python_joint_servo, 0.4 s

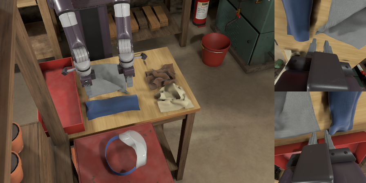R joints -10 74 13 47 0 44 -80, 590 -94 858, 2 0 -100, 100 1 2, 28. L joints -9 85 -14 66 -3 41 -79, 591 110 860, 3 3 -100, -100 0 -3, 28. Torso joints 807. Base. Camera 1572 -67 1874, -66 15 -74, 24 97 -3
right.servo_j([-0.177, 1.291, 0.235, 0.818, -0.001, 0.773, -1.399])
right.gripper.move(0.028)
left.servo_j([-0.162, 1.487, -0.238, 1.151, -0.048, 0.713, -1.372])
left.gripper.move(0.028)
torso.move(0.807)
base.move(0.000, 0.000, 0.000)

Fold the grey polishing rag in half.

right.servo_j([-0.177, 1.252, 0.248, 0.849, 0.002, 0.767, -1.401])
right.gripper.move(0.032)
left.servo_j([-0.150, 1.451, -0.234, 1.192, -0.008, 0.694, -1.413])
left.gripper.move(0.030)
